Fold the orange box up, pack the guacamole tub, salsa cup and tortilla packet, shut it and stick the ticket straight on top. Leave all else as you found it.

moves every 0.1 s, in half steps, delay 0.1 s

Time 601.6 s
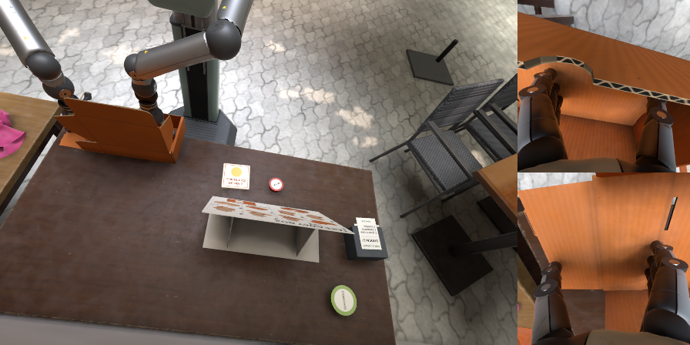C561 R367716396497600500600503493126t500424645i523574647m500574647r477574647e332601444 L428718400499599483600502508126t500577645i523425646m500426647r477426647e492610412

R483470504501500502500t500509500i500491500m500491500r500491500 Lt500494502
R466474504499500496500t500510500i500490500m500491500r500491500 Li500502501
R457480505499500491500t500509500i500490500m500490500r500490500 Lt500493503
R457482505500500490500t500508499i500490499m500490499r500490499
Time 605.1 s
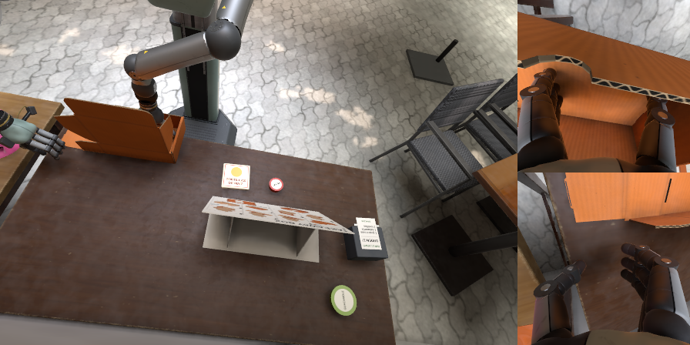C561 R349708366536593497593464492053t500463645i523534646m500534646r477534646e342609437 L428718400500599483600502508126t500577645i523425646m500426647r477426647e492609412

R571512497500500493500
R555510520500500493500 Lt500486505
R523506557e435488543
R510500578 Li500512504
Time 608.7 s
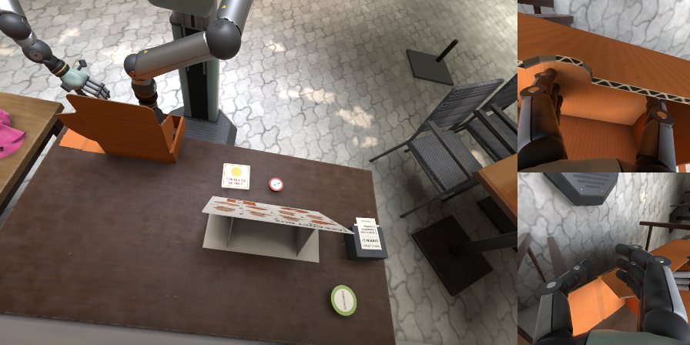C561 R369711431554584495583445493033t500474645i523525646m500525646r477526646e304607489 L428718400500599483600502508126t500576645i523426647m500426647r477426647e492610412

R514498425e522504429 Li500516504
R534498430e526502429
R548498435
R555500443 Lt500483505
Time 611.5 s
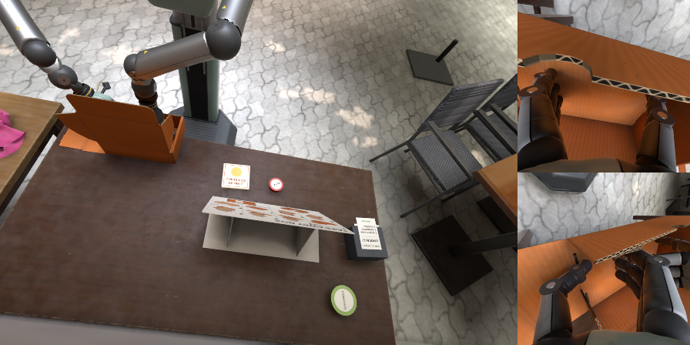C561 R394711409555584496583445492034t500473645i523524647m500525646r477525646e315612464 L428718400500599483600502508126t500576645i523426646m500426647r477426647e492609412

R428498498
R415498503i500501499
R409500505i500501500
R413500501
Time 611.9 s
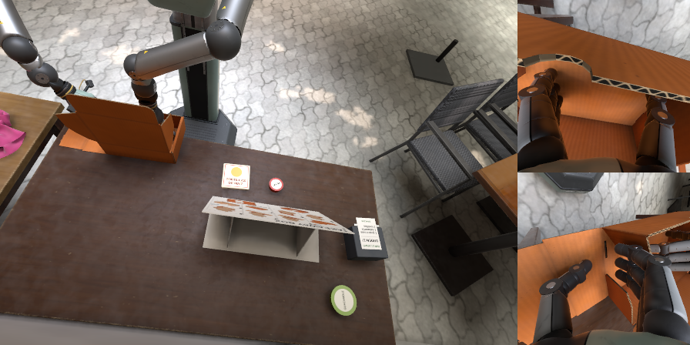C561 R376711409555584495583445493034t500473645i523525646m500525646r477525646e311609471 L428718400500599483600502508126t500576645i523426646m500426647r477426647e492610412

R432490511500502500500
R452480521499506498500
R460478527501508497500
R459482528501508497500
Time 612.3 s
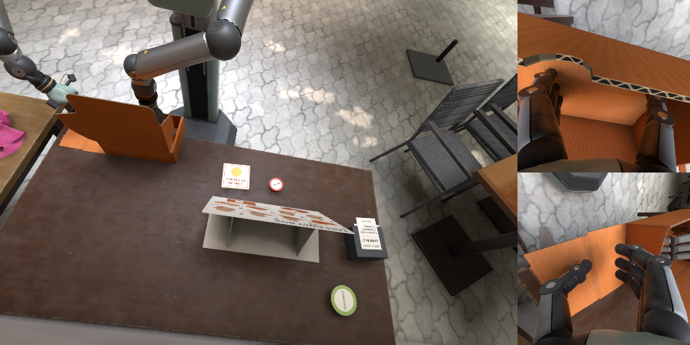C561 R363708413556583493582444489034t500473645i523525646m500525646r477525646e307607481 L428718400500599483600502508126t500576645i523426646m500426647r477426647e492610412

R457490525499506496500
R454498525499508496500
R453504523501508497500 Li500515505
R452506521501508497500
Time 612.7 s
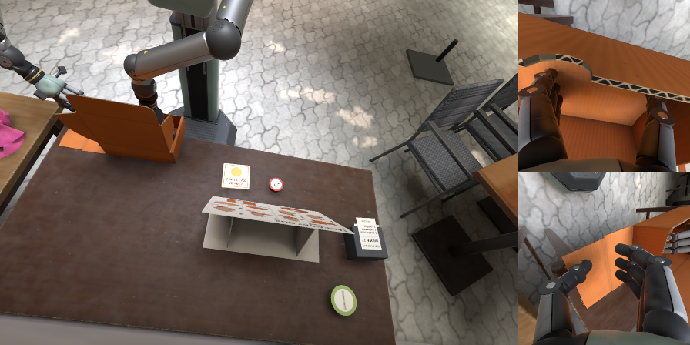C561 R353707418558581489580441485034t500473645i523525646m500525646r477525646e304606490 L428718400500599483600502508126t500576645i523426646m500426647r477426647e492610412

R454514517499508496500e495496518
R461526514499508496500 Lt500484505
R479538505498506497500
R496548498499506498500
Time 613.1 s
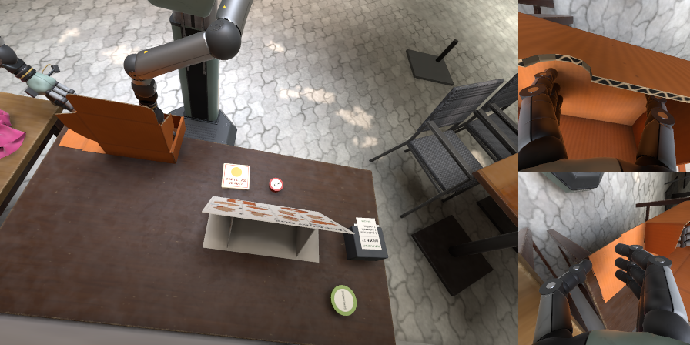C561 R345713421559579486577439481034t500473645i523525646m500525646r477525646e303607492 L428718400500599483600502508126t500575645i523426647m500426647r477426647e492610412

R518538495
R534522496500502500500
R544506497
R542494498
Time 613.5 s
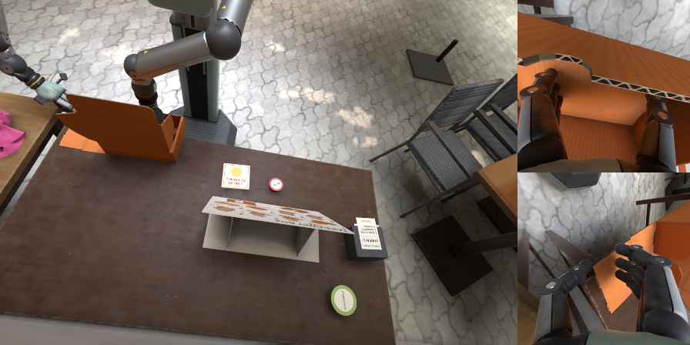C561 R351718420560579485576438480034t500473645i523525646m500525646r477525646e304610489 L428718400500599483600502508126t500575645i523426647m500426647r477426647e492609412

R528476498499500503500
R509458499502500506500
R509436499502500511500 Lt500485505
R520420498505500514500
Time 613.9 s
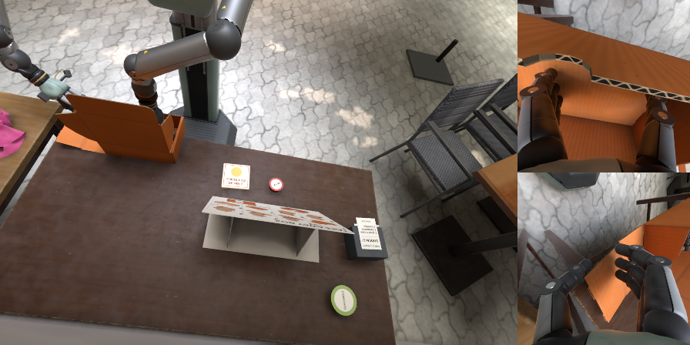C561 R354710419556581485579442479034t500473645i523525646m500525646r477525646e303607492 L428718400500599483600502508126t500575645i523426647m500426647r477426647e492609412

R535408495504500517500
R550406495505500518500
R568412492505500518500e506470469
R582418492505500518500t500502500e512468448
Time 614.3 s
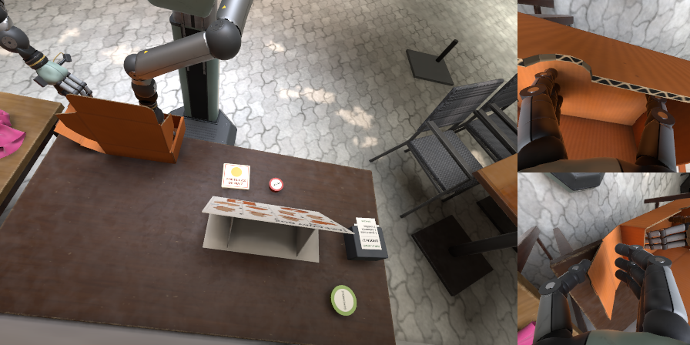C561 R364691418545588487585453477035t500472645i523525646m500525646r477525646e303601491 L428718400500599483600502508126t500576645i523426647m500426647r477426647e492610412

R595430490506500520500e523468421
R604446489506498520500
R607464489505498518500t500502500
R596478492505498514500t500502500
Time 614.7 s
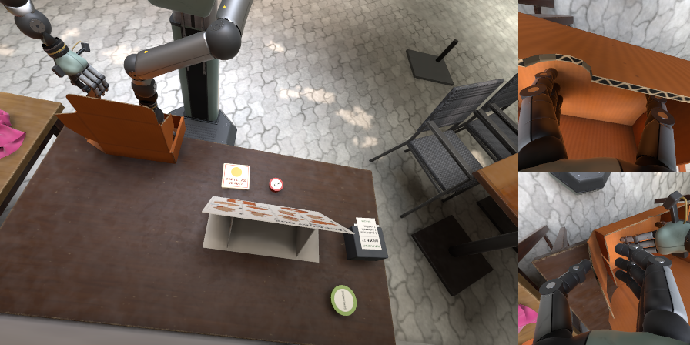C561 R385679416532594491591467476034t500473645i523525646m500525646r477525646e310595471 L428718400500599483600502508126t500576645i523426647m500426647r477426647e492609412

R511498502502494499500 Lt500485505
R419510510497488485500t500502500 Li500514505
R377522515493490473500
R382526509494496467500 Lt500486505i500514504
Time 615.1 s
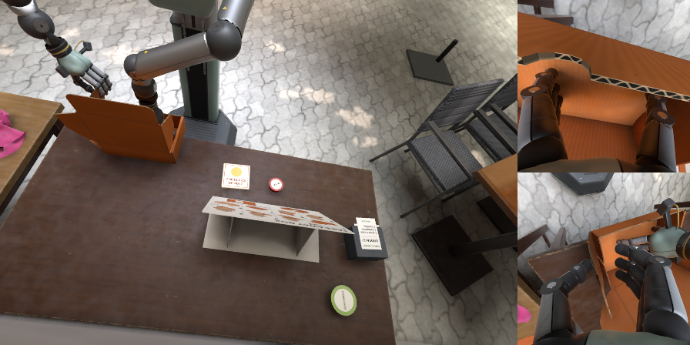C561 R376680417540592492590460482033t500474645i523525646m500525646r477525646e306597482 L428718400500599483600502508126t500575645i523427647m500426647r477426647e492609412

R392528492494498467500 L502516503i500513504
R399526477494498470500t500499500e489512537
R403534462495496472500e503508491 Lt500486505
R407540450496492473500e516510445 Li500511503
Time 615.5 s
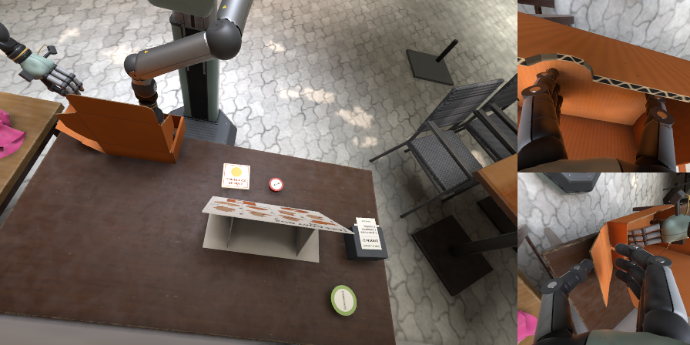C561 R353687413560579490578439486033t500474645i523525646m500525646r477525646e303601491 L428718400499599483600502508126t500575645i523428647m500426647r477426647e492609412

R443528464496492483500e512510448
R480510485 Li500511503
Lt500487504
L502514503i500510503
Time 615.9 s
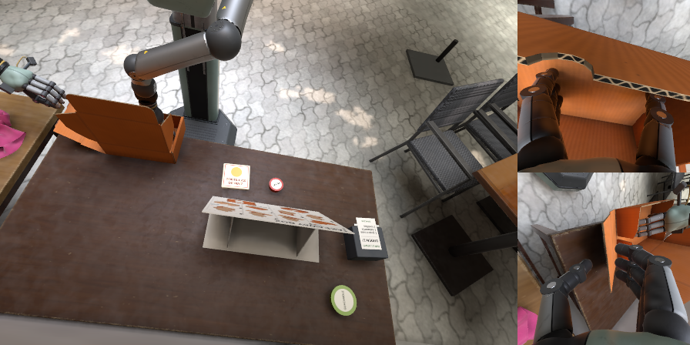C561 R345690408567574491573433490034t500473645i523525646m500525646r477525646e305602485 L428718400499599483600502508126t500575645i523428647m500426647r477426647e492609412

L502514503t500488504i500510503
Li500510503
L502516503
R504498499 Li500509503
hold
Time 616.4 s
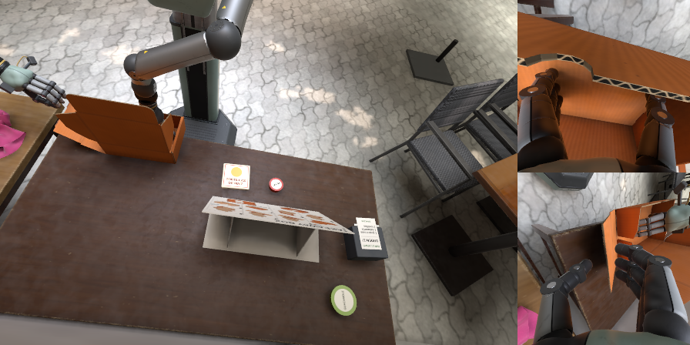C561 R346690408566574491573433490034t500473645i523525646m500525646r477525646e305602485 L428718400500599483600502509126t500575645i523427647m500426647r477426647e492609412

Lt500489504
hold
Li500508503
R498508494501498497500
R490524482499496491500
R485538471498494487500 Lt500490504
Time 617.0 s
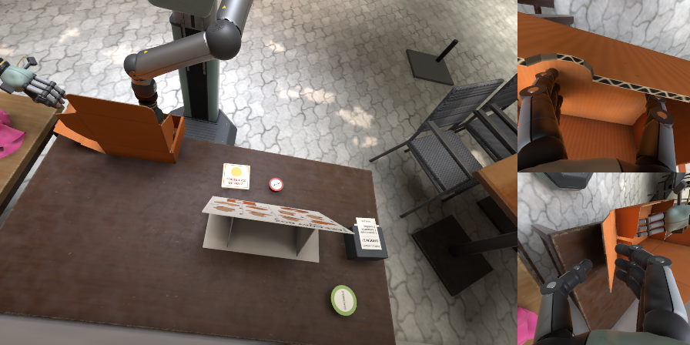C561 R345691407568573491572432491034t500473645i523525646m500525646r477525646e306603481 L428718400500599483600502508126t500575645i523427647m500426647r477426647e492610412

R483544468500494486500 Li500507503
R493544466497494485500t500497500i500503500m500503500r500503500
R515546465492492481500
R533540470486490480500m500503500 Li500506502
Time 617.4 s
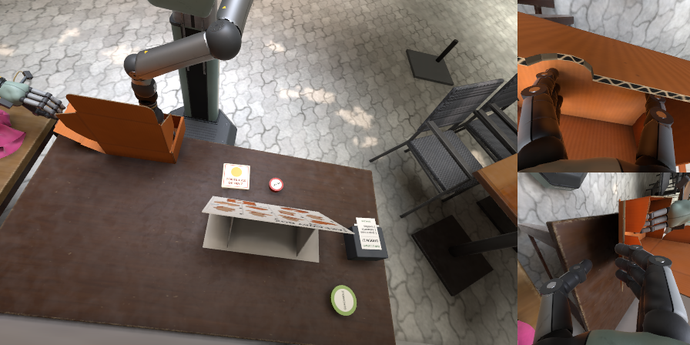C561 R343701400577564494564423495036t500472645i523526646m500526646r477526646e314611467 L428718400499599483600502508126t500575645i523428648m500426647r477426647e492609412

R536520478481490486500t500496500i500503500m500504500r500504500 Lt500491503
R532502483480490492500m500503500
R533496485480488492500t500495500i500505500m500505500r500505500 Li500505502
R535492491488492496500
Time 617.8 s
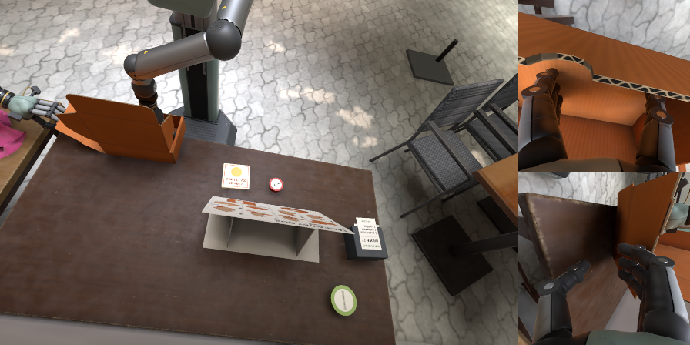C561 R350705395583555493555417511044t500468645i523530646m500530647r477530646e317617463 L428718400499599483600502508126t500575645i523428647m500426647r477426647e492609412

R536480507502502506500 Lt500492503i500505501
R538468520514510513500 Li500505501
R537466525517512515500 Li500504501
R539466524517512515500r500502500
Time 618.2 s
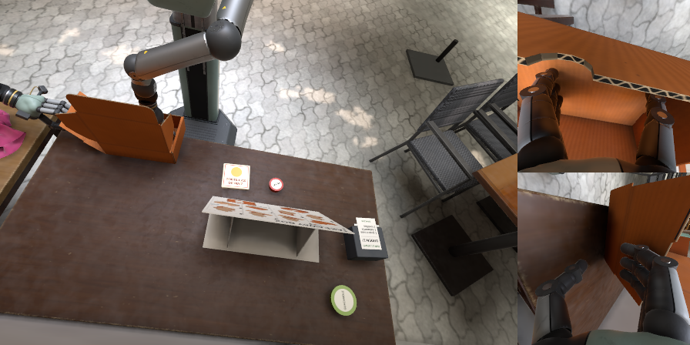C561 R358700397580559493559420507049t500466645i523533646m500533646r477532646e312612470 L428718400500599483600502508126t500575645i523427647m500426647r477426647e492610412

R539464524516512513500
R540470519514510513500r500502501 Li500503502
R542478508507504514500
R546482500504500517500 Lt500493503
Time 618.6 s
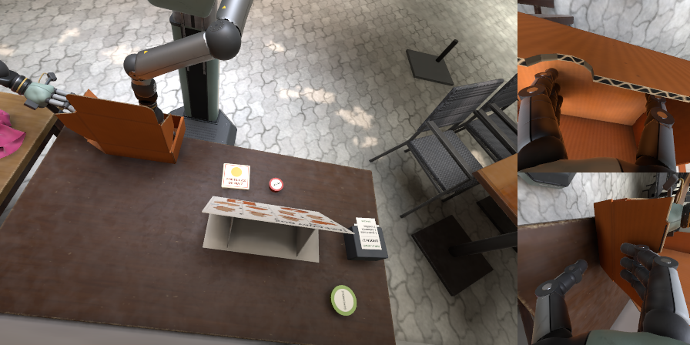C561 R366694401573568493568427494050t500466645i523533646m500533646r477534647e309609475 L428718400500599483600502508126t500575645i523427647m500426647r477426647e492610412

R547484497501500516500r500499500 Li500503501
R547486497501500516500t500500499i500499500r500498499
R544492497501498516500t500501500
R544494497500498514500i500500501e513486469 Lt500493502i500502501
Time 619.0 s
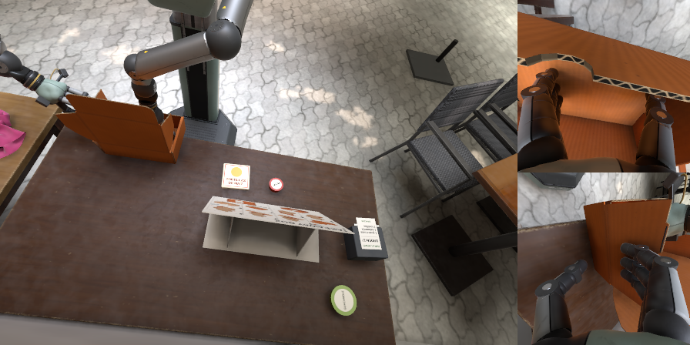C561 R375691400564576494576436493049t500466645i523532646m500533646r477533647e310607472 L428718400499599483600502508126t500575645i523427647m500426647r477426647e492610412

R541496496502500513500t500505499i500499500m500498500r500498500e515486473
R541502496502500513500t500510498i500496499m500495499r500495499e517496469
R544510497501500516500t500516496i500493499m500492499r500492499
R542522498501500519500t500516496i500492499m500492499r500492499 Lt500494503
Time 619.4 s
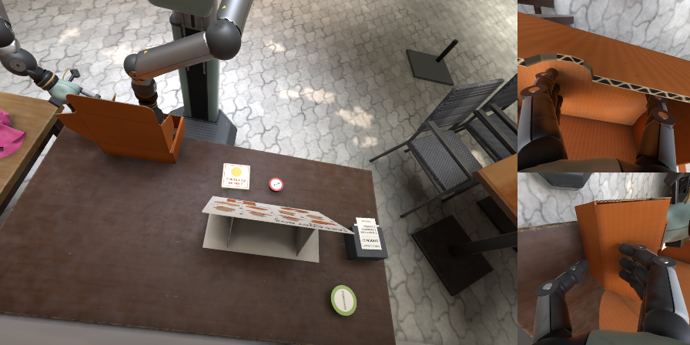C561 R384691400556583496583444493039t500472644i523528646m500528646r477529646e314605466 L428718400500599483600502508126t500575645i523427647m500426647r477426647e492609412

R538532498501500519500t500512497i500493499m500493499r500493499 Li500502500
R530538498503500525500t500506499i500496500m500496500 Li500501500
R522536500504500538500t500497502i500501501m500501501r500501501
R527540501504500541500t500488505i500504502m500504502r500505502
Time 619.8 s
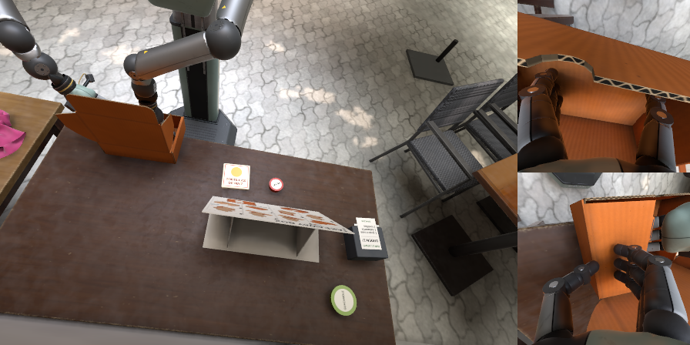C561 R389696399540591496591460492019t500486639i523523645m500523645r477521645e321604456 L428718400499599483600502508126t500576645i523427647m500426647r477426647e492610412

R529546500503500532500t500481506i500508501m500508501r500510501 Lt500493502
R529552500504498524500t500482507i500505501m500505501r500505501 L502518503
R529558500504498519500t500477508i500508501m500508501r500505500 Li500500501
R501502494502500499500t500481509i500503501m500503501r500500501 L501502494500500500500i500501501 B500500500
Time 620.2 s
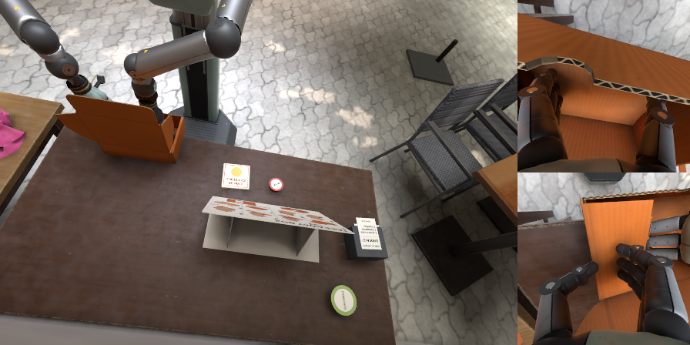C561 R391697399516599498598484491029t500481637i523527646m500528646r477529646e331602445 L428718400500598482600502508126t500576645i523426646m500426647r477426647e492610412

R497502495500500493500t500481510i500503501r500499500
Rt500483507i500500501 Lt500495502
Rt500495503i500499500m500499500
Rt500505500i500498500m500498500 Lt500496502i500503501
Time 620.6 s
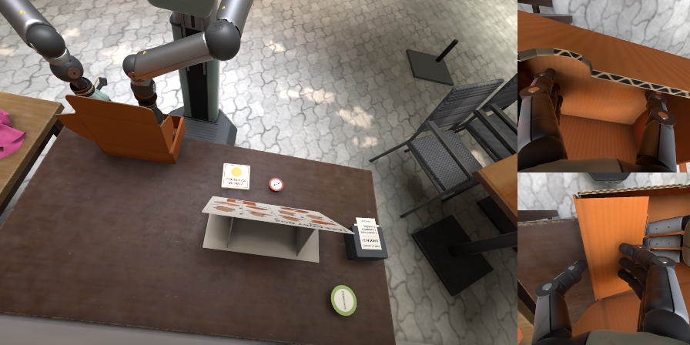C561 R391698397516599498598484491052t500461647i523531647m500531647r477529646e329602447 L428718399500599483600501508126t500574645i523425646m500426647r477426647e491609412

Rt500509498 L502504503
Ri500498500
R501502502t500505498
Rt500504498i500497499m500498499 L502496503t500497502
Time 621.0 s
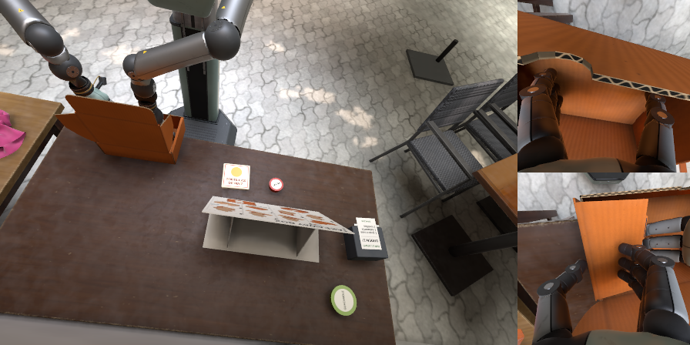C561 R391697398517599498598483491045t500467646i523530647m500530647r477529646e328602447 L428718399500598482600501508126t500574645i523426647m500426647r477426647e491609412

Rt500504498 L503484505i500503501
Rt500504499 L508484504499500503500t500498501i500502501
Rt500502499i500502500m500503500r500504500 L515490504498502504500t500501499i500499500
Rt500503500i500498500m500499500r500499500 L515506504499502503500t500503498i500498499
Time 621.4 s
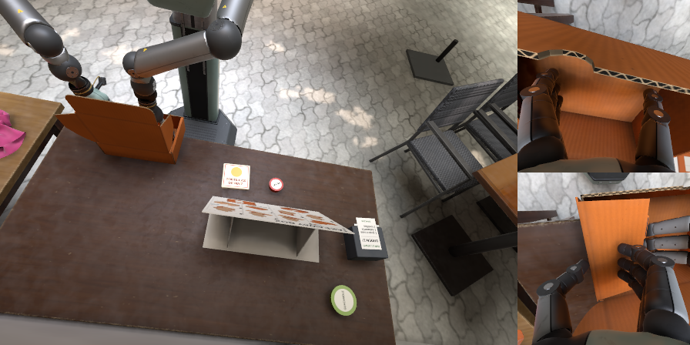C561 R391697398517599498598483491041t500469645i523529646m500528646r477529646e328602448 L429715399499598482600503508126t500572647i523428647m500426647r477426647e494608411

Rt500506499i500497500m500497500r500496500 L508518502
Rt500509498i500494499m500494499r500494499 L501518502
Rt500508498i500495499
Rt500505499m500497500
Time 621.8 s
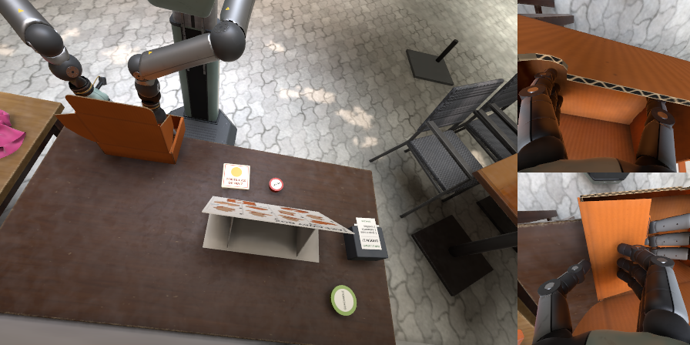C561 R391697398517599498598483491035t500473644i523527646m500526646r477526646e328602448 L430718400499598482600503507126t500576645i523426647m500426647r477426647e494609411

Rt500503500i500498500 L504504502499500503500
Rt500501500m500499500
Rt500500501i500501501m500500501r500501501
L504508502
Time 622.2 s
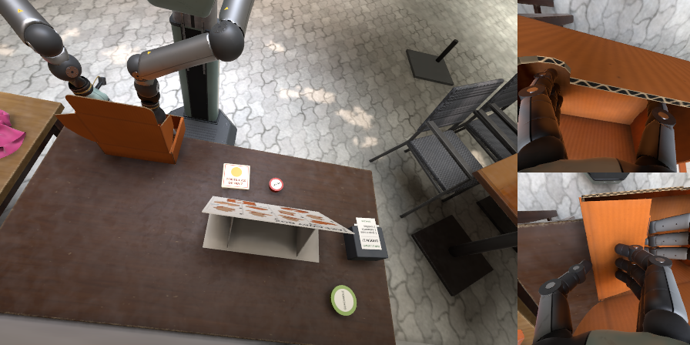C561 R391697398517599498598483491034t500473644i523525646m500525646r477524646e328602448 L430718400499598482600503507126t500576644i523426646m500426647r477426647e494609411

Rt500500501m500501501 L504512502
L504514502
L505516504
Rt500500499 Lt500498502
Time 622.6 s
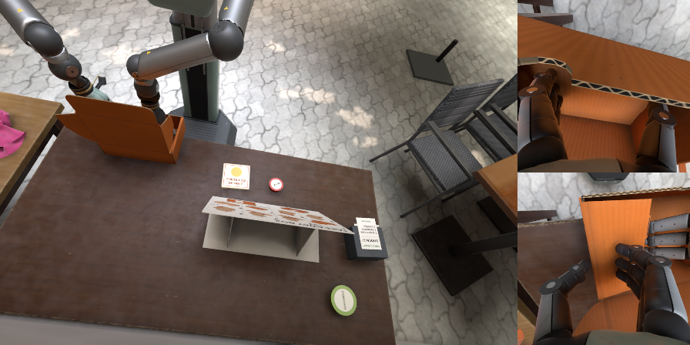C561 R391697398517599497598483491035t500472645i523526646m500525646r477526646e328602447 L430718400499598482600502507126t500577644i523426646m500426647r477426647e494610411

Ri500501500m500502500 Lt500497502
Li500500501
hold
Lt500497501
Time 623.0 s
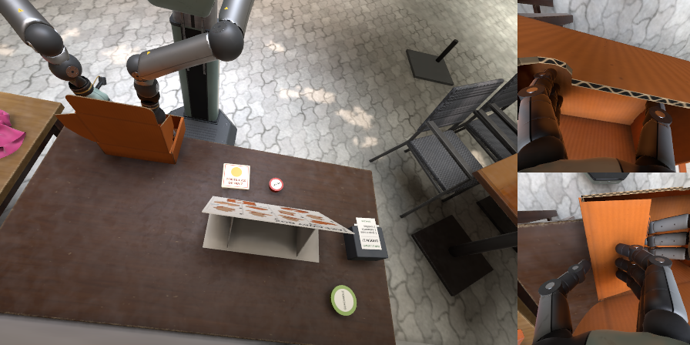C561 R391697398517599498598483491036t500472645i523526646m500526646r477526646e328602447 L430718400499598482600502507126t500577645i523425647m500426647r477426647e494610411

R503504501501500497500t500499500m500501500r500501500 L504518502
R503508501502498492500t500497500i500504500m500503500r500503500 Lt500496501i500501500
R500512500500498490500m500503500r500504500
R500514500499500488500m500503500
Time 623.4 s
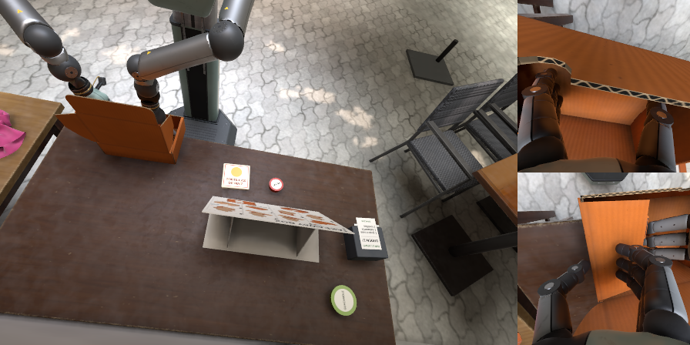C561 R391698398521598498597479492040t500470645i523528646m500528646r477526646e327604449 L430718400499598482600502507126t500577644i523425647m500426647r477426647e494610411

R502512499500500490500i500502500r500504500 Lt500495502
R504510499t500496500i500504500m500504500r500506500
R507510500501500504500r500506501 Li500502501
R507510500501500512500m500503500 Lt500494503
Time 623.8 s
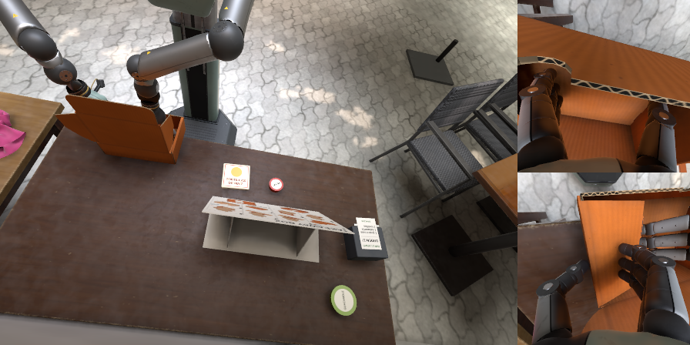C561 R391701398526597498596474492046t500467645i523531646m500531646r477532646e326606450 L430718400499598482600502507126t500577644i523425646m500426647r477426647e494610411

R507510500501500512500m500503500r500501500
R506510498501500512500t500496501i500504501m500505501r500502500 Lt500493503
R507510500501500512500
R509510499501500512500t500498500i500503500m500502500
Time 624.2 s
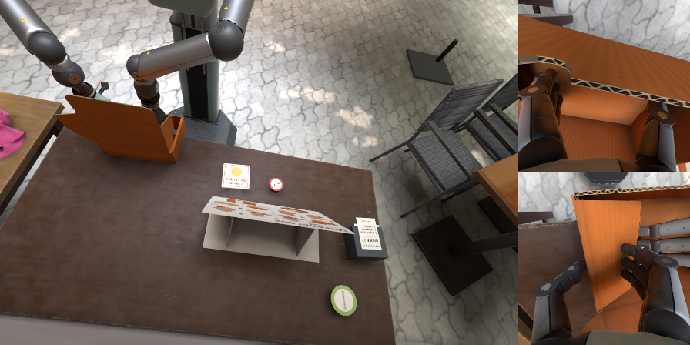C561 R392703398518598499598482492054t500464645i523535647m500536647r477535647e331606446 L430718400499598482600502507126t500577644i523425646m500426647r477426647e494610411

R507510500501500512500t500499500i500502500m500499500 Lt500493503i500503501
hold
R503504501i500500499m500499500 Lt500492503
Ri500499500
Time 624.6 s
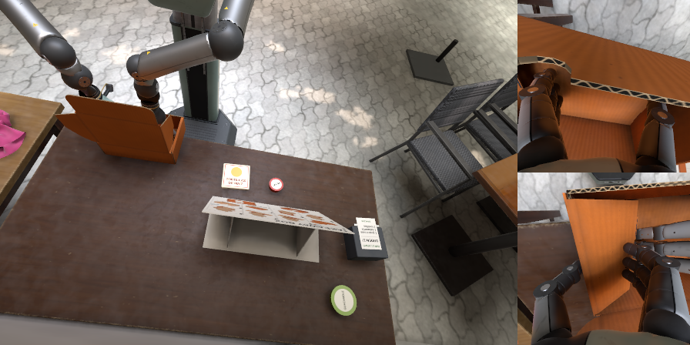C561 R393704398512599499599488492056t500462645i523537647m500536647r477536647e333606443 L430718400499598482600502507126t500577644i523425646m500426647r477426647e494610411

Li500504501
Ri500499500
R501512502501500504500t500503500m500499500r500499500 Lt500491503
R500526500501500509500t500506499i500497500m500497500r500497500
